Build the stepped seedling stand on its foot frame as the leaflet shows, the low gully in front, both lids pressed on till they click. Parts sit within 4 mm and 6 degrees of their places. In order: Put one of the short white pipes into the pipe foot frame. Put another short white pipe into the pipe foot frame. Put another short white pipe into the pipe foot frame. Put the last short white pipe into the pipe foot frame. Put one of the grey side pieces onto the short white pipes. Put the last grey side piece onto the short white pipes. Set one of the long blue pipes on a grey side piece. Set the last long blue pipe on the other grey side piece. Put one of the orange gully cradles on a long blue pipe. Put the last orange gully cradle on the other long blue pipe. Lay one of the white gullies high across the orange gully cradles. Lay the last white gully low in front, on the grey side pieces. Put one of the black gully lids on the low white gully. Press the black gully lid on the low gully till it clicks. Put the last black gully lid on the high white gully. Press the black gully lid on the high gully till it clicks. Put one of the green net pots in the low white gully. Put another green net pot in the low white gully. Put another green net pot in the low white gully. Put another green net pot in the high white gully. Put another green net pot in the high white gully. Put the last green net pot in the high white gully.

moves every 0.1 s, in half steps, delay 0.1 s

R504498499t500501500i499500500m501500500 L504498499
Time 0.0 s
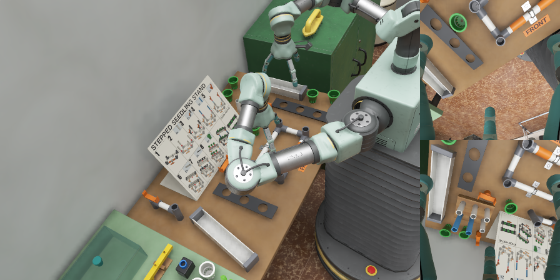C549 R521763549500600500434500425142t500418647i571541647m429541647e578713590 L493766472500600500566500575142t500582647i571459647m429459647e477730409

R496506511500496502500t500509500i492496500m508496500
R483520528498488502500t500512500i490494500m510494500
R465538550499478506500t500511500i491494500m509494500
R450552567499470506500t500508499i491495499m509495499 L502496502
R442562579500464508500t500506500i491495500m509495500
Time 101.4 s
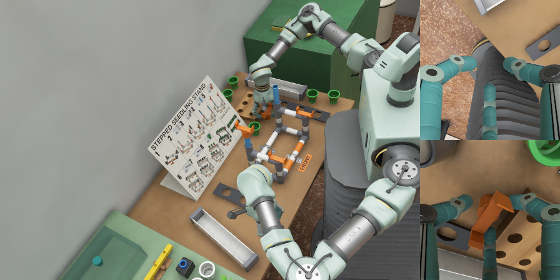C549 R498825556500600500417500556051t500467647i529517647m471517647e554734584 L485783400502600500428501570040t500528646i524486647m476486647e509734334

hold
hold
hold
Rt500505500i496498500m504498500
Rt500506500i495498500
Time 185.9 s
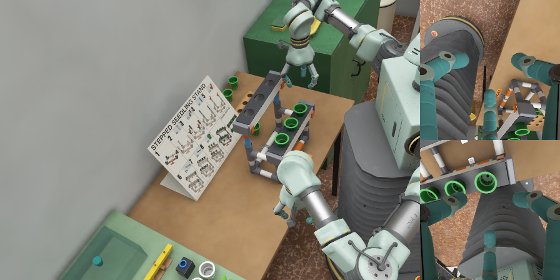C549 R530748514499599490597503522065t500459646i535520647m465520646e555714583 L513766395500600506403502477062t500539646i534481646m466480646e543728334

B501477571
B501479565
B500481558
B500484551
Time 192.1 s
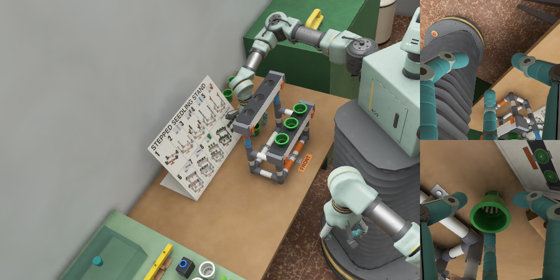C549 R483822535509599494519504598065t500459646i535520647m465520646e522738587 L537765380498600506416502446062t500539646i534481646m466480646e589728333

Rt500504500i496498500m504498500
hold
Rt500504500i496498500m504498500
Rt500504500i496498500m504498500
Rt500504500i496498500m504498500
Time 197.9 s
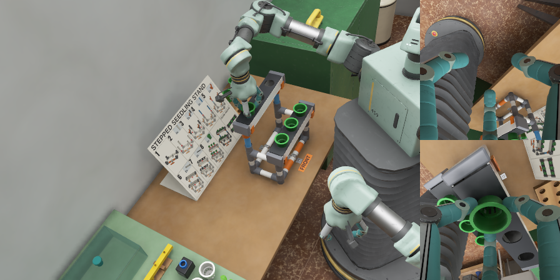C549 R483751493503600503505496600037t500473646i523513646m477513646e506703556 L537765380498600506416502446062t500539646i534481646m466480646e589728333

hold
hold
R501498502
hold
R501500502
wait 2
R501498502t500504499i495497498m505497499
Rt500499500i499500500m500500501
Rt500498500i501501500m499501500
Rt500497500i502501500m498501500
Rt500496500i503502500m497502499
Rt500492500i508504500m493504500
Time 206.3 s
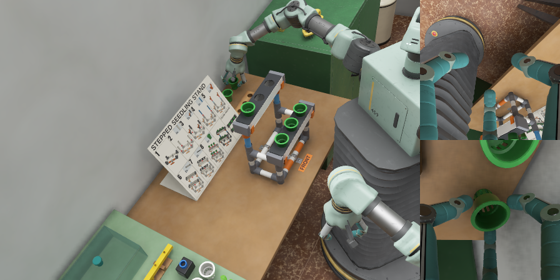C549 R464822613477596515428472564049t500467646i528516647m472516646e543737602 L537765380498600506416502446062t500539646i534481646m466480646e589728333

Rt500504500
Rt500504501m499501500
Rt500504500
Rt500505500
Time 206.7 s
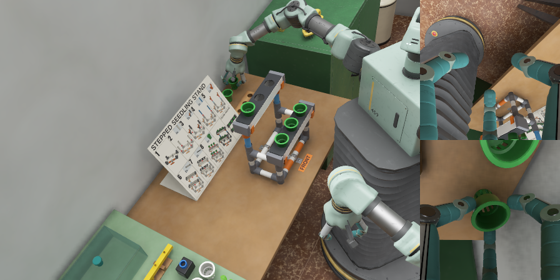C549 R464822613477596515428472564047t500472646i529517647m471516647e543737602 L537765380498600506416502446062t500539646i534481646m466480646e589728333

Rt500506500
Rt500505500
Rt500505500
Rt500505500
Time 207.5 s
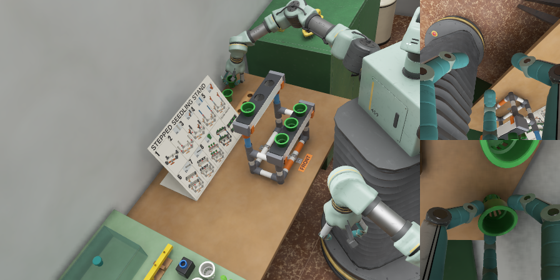C549 R464822613477596515428472564039t500483647i529517647m471517647e543737602 L537765380498600506416502446062t500539646i534481646m466480646e589728333

Rt500506500
Rt500502499i498498499m503498499
Rt500505497i492495498m508495498
R503482495m508495498
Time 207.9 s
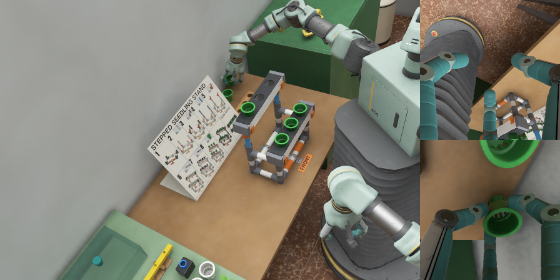C549 R464822613477596515428472564035t500489647i528517647m471517647e543737602 L537765380498600506416502446062t500539646i534481646m466480646e589728333

R507456489
R512426477t500504498i493497498m507497498
R521402462t500505498i492496498m509496498
R528386446500502500500
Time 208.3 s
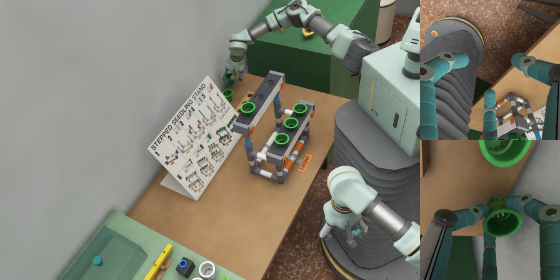C549 R465817611477596515428472564031t500490646i526515646m473515646e546738603 L537765380498600506416502446062t500539646i534481646m466480646e589728333

R535380432i492496497m510495497
R537378423500504500500t500506497i491495497m511494496
R542382416t500507497i489494496m512494496
R544384412500504500500
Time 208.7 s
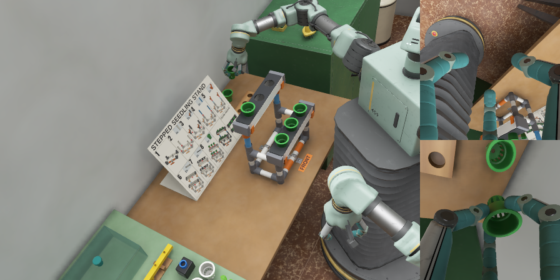C549 R470798601476596515429472564030t500491646i526514646m473515646e553740606 L537765380498600506416502446062t500539646i534481646m466480646e589728333

R544386409m511494496
R545388406499504498500t500505497i491498497m512493496
R545390404
R546394402499504498500
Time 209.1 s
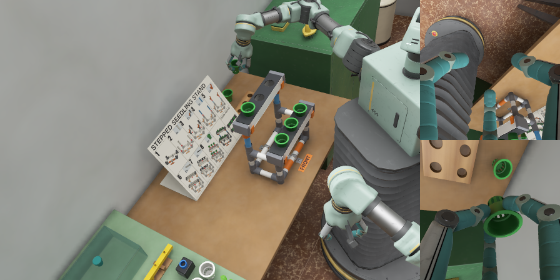C549 R477780587476596516430472566028t500492645i525512646m473515646e554738606 L537765380498600506416502446062t500539646i534481646m466480646e589728333

R548396401
R548398398502504499500
R548400398502504499500
R549402395
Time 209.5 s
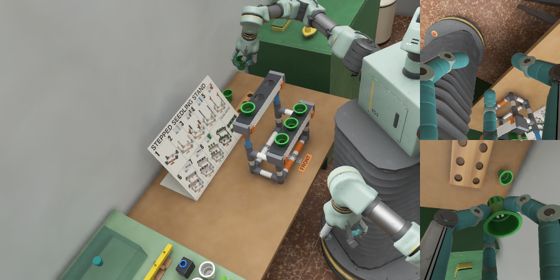C549 R484763571477596516431472567028t500492645i524513646m473514646e548733604 L537765380498600506416502446062t500539646i534481646m466480646e589728333

R550404394499504498500e439426460
R553406392499504498500e446408456
R555410390499506498500e452394451
R556416389e456390443
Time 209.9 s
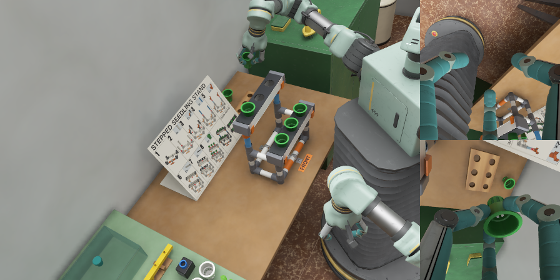C549 R492748554477596516432472568028t500492645i524513646m473514646e538722598 L537765380498600506416502446062t500539646i534481646m466480646e589728333

R557428386500504500500e456394437
R553450394500504500500e458412436
R546478408e461438444
R535510432499504498500t499504498i491498497m513494495e467470460
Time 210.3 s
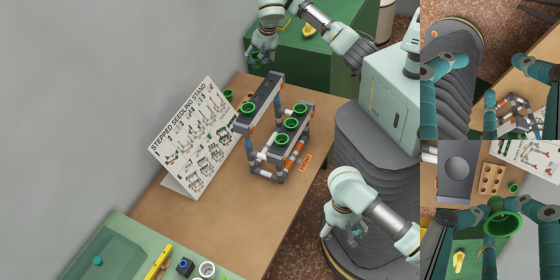C549 R500735536477596517434472570028t500492645i524513646m473514646e531705588 L537765380498600506416502446062t500539646i534481646m466480646e589728333

R523536458e473500476
R512542480e481514490
R506530492
hold
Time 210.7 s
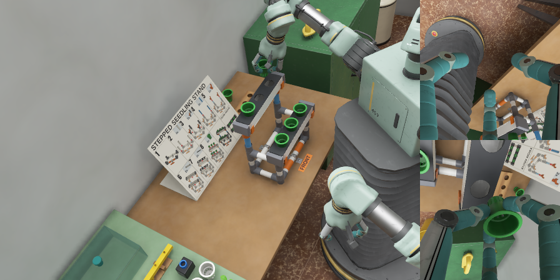C549 R505739527478596518435472571028t500492645i524513646m473514646e527702583 L537766380498600506416502446062t500539646i534481646m466480646e589728333

hold
hold
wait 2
R501500502
R501500504
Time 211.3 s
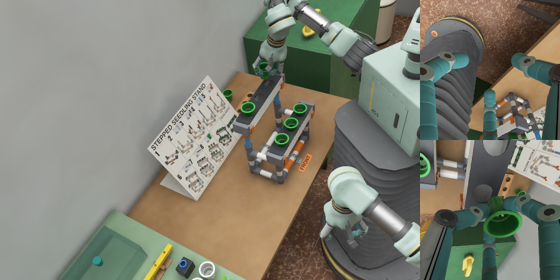C549 R505741526478596517435472571028t500492645i524513646m473514646e526703583 L537765380498600506416502446062t500539646i534481646m466480646e589728333

hold
Rt499503498i491499497
hold
hold
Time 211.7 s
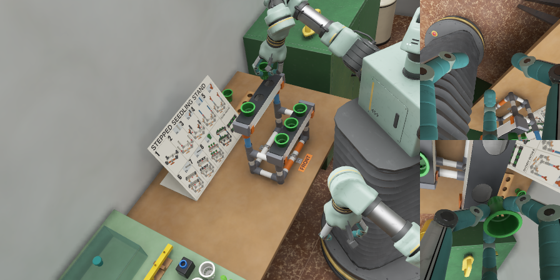C549 R505741527478596517435473571028t500491645i524513646m473514646e527703584 L537765380498600506416502446062t500539646i534481646m466480646e589728333

R505502496499500496500
R509504492495500491500
R510508490494500487500
R511508488493500485500
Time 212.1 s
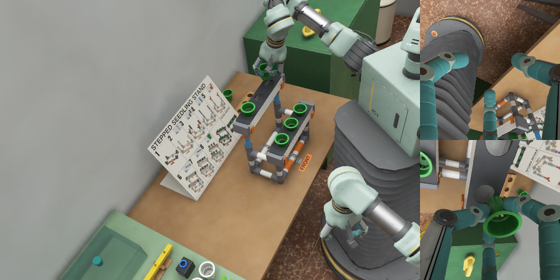C549 R506742526481597516435475571028t500491645i524513645m473514646e526704583 L537765380498600506416502446062t500539646i534481646m466480646e589728333

R511510488493500485500
R512512490493500485500
R509522492
R505532496
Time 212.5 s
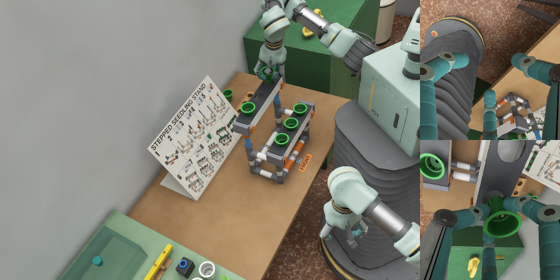C549 R507744524490599513433484572028t500491645i524513645m473514646e525706583 L537765380498600506416502446062t500539646i534481646m466480646e589728333

R504538499
R503536500
R503526500
hold
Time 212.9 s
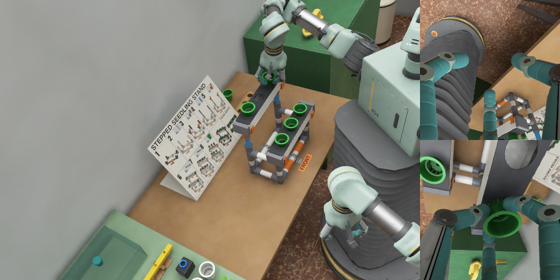C549 R508750524491599512433485572028t500491645i524513645m473514646e524709584 L537765380498600506416502446062t500539646i534481646m466480646e589728333

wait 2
Rt499503499i494499498m510496496
Rt500501500i498499500m504499499
Rt500499500i501500500m499500500
Rt500498500i502501500m498501500
Rt500496500i503502500m498501500
Rt500495500i503503500m497502500
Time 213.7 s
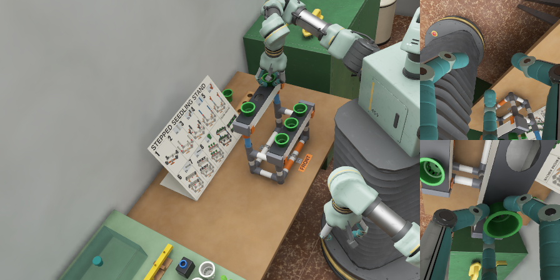C549 R507751524491599512433485572031t500490645i526514646m471514646e524710584 L537765380498600506416502446062t500539646i534481646m466480646e589728333

Rt500478501i511507500m490507500
Rt500470501i517511500m484511500
Rt500473501i514508501m487509501
Ri507504500m494505500
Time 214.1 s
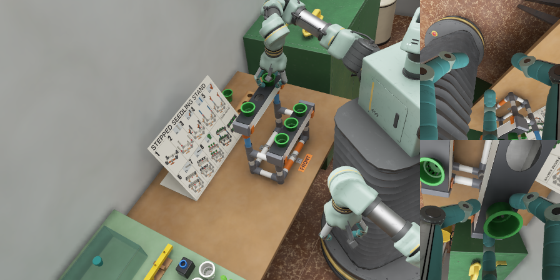C549 R507752524491599512433485572057t500472646i535520646m463520646e524710584 L537765380498600506416502446062t500539646i534481646m466480646e589728333

Ri500500501m501500500
Ri496498500m505498500
Rm505497500
Rm504498500
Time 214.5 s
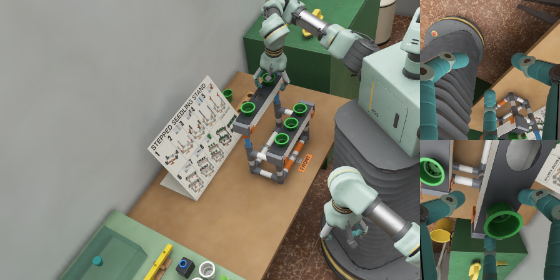C549 R507752524491599512433485572076t500457647i541523647m458524647e524710584 L537765380498600506416502446062t500539646i534481646m466480646e589728333

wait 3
R503496500
hold
R503492500
R501472502
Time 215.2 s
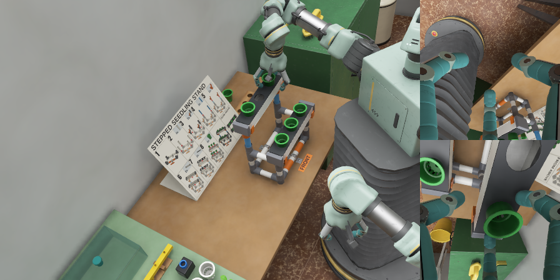C549 R507751524491599512433485572072t500456647i538522646m462522647e524710584 L537765380498600506416502446062t500539646i534481646m466480646e589728333

R498450501
R488428507
R476420515498502501500
R455428527
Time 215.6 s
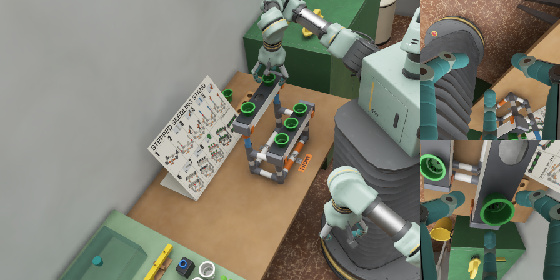C549 R506744524491599512433485572072t500456647i538522646m462522647e525707583 L537765380498600506416502446062t500539646i534481646m466480646e589728333

R435446541498504501500
R415476557497506500500
R399502573497506500500
R396526585498508501500
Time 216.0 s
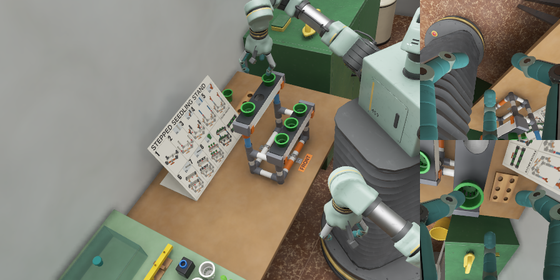C549 R495736531491599510434486574072t500456647i538522646m462522647e528702584 L537765380498600506416502446062t500539646i534481646m466480646e589728333

R399542591498506501500
R408556596497506503500
R417566597497506503500
R425572601497508503500
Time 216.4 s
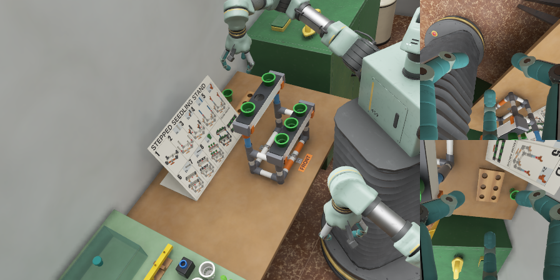C549 R478743545492599509437488577072t500456647i538522646m462522647e529707587 L537765380498600506416502446062t500539646i534481646m466480646e589728333

R433576601
R441578605498506501500
R447582606498506501500
R455584606497506503500
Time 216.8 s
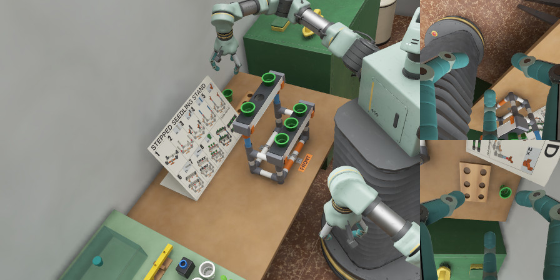C549 R466756562492599507440489579072t500456647i538522646m462522647e530715591 L537765380498600506416502446062t500539646i534481646m466480646e589728333

R461586607498506504500
R468588609500506503500
R474588607498506501500
R481588596
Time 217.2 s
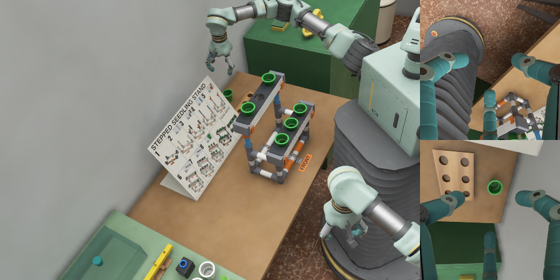C549 R459771580492599506443490581072t500456647i538522646m462522647e532722594 L537765380498600506416502446062t500539646i534481646m466480646e589728333

R488590580498504501500
R492602550
R498616525
R501624507
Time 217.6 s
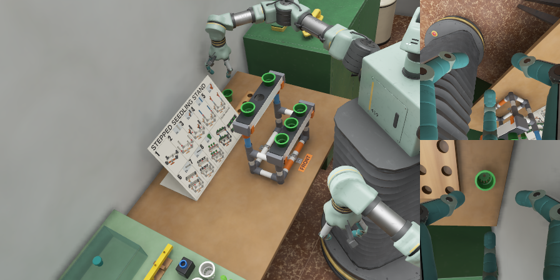C549 R456787592492600505444491583072t500456647i538522646m462522647e532728595 L537765380498600506416502446062t500539646i534481646m466480646e589728333

R503622500
R504606499
R504586499
R504554499
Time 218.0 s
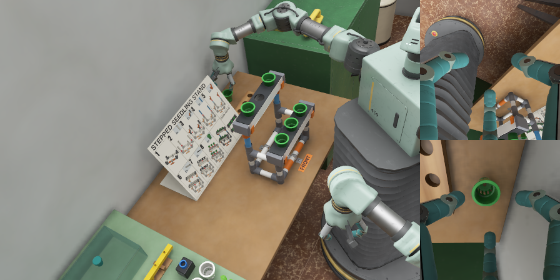C549 R456807593492599506445491583072t500456647i538522646m462522647e531733594 L537765380498600506416502446062t500539646i534481646m466480646e589728333

hold
hold
hold
hold
hold
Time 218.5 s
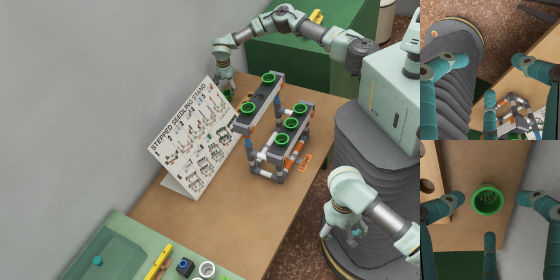C549 R457813593491599506445491583072t500456647i538522646m462522647e530735593 L537765380498600506416502446062t500539646i534481646m466480646e589728333

hold
R503494497
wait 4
R503508497t500502500i498499500m502499500
R503522497t500505499i493496499m507496499
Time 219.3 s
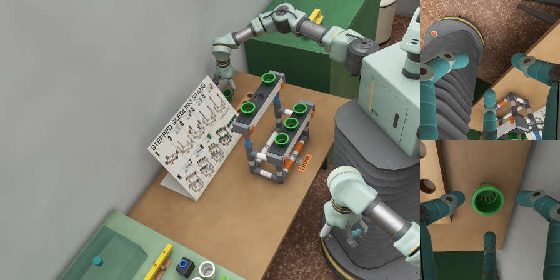C549 R457812593491599506445491583072t500456647i538522646m462522647e530735594 L537765380498600506416502446062t500539646i534481646m466480646e589728333

R503536497t500501500i498499500m502499500
R503542497t500505499i494497499m506497499
R503540497t500499501i501501501m499501501
R503532497m499501500
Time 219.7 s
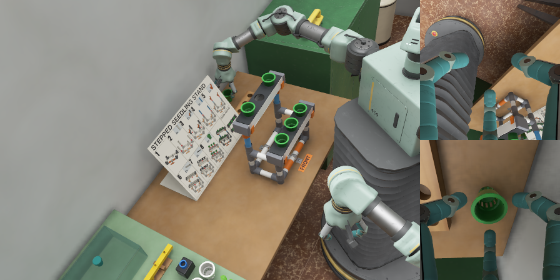C549 R457818592492599506445491583062t500460646i533519646m466519646e529736593 L537765380498600506416502446062t500539646i534481646m466480646e589728333

R502518499
hold
hold
hold
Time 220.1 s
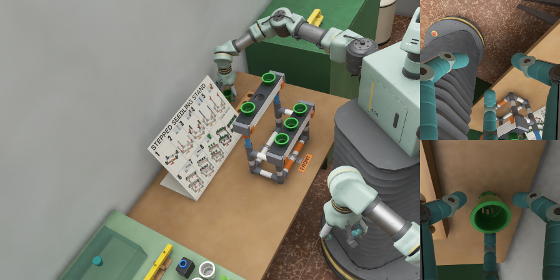C549 R457822592491599506445491583066t500459647i535520647m465521646e528738592 L537765380498600506416502446062t500539646i534481646m466480646e589728333

Rt500505500i496497500m503498501
Rt500506500i495497500m504498501
Rm504498500
Rt500506500i495497500m505497500
Rt500506500i495497500m505497500
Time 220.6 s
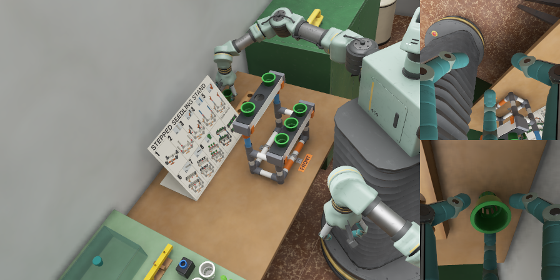C549 R457822592491599506445491583056t500464647i531518647m468519647e528738592 L537765380498600506416502446062t500539646i534481646m466480646e589728333

Rt500506500i495497500
Rt500506500i495497500m505497500
Rt500506500i495497500m505497500
Rt500506500i495497500m505497500
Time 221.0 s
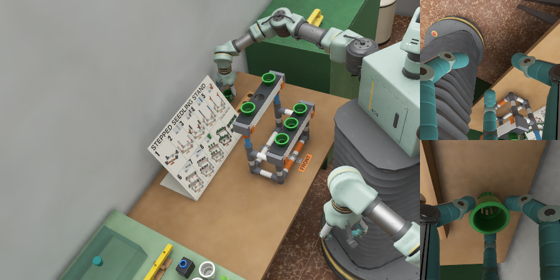C549 R457822592491599506445491583043t500471647i525514647m473516647e528738592 L537765380498600506416502446062t500539646i534481646m466480646e589728333

Rt500503500i495497500m502498500
Rt500503498i496498498m504497498
Rt500507497i492495496m509495496
Rt500510496i488493494m513493494
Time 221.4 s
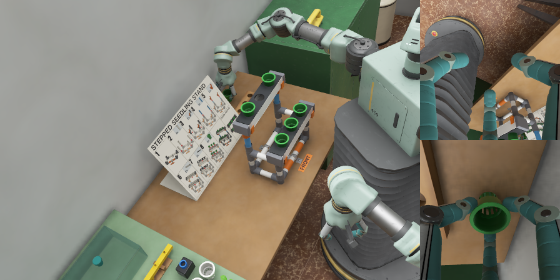C549 R457822592491599506445491583039t500473647i523513647m474515647e528738592 L537765380498600506416502446062t500539646i534481646m466480646e589728333

hold
R504492499
R503470497m511494496
R505442496
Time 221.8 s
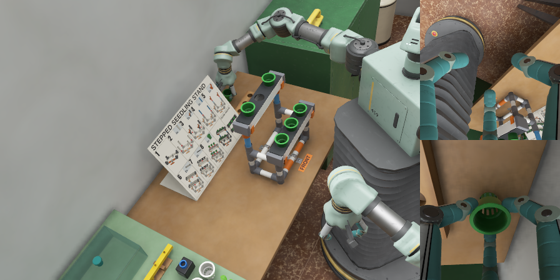C549 R457822592491599506444491583037t500474647i522513646m476514646e528738592 L537765380498600506416502446062t500539646i534481646m466480646e589728333

R507410489
R510390484500498500500
R516374472500496500500
R519368461500494500500
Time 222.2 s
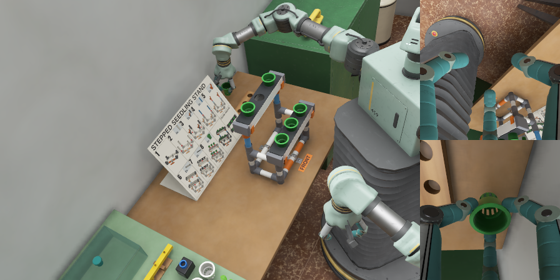C549 R457808591491599505444490582036t500474647i522513646m476514646e531735594 L537765380498600506416502446062t500539646i534481646m466480646e589728333

R525368448500494500500
R529372440500492500500e511470504
R534378431500490500500e507468502
R537384423502488499500
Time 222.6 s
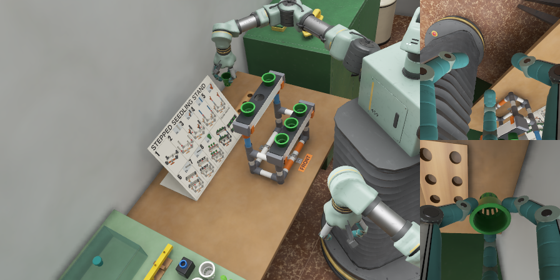C549 R461787582490599505441490580036t500474647i522513646m476514646e535731597 L537765380498600506416502446062t500539646i534481646m466480646e589728333

R539390416502488499500
R543394410502488499500
R543400405499488498500
R546404402499486498500
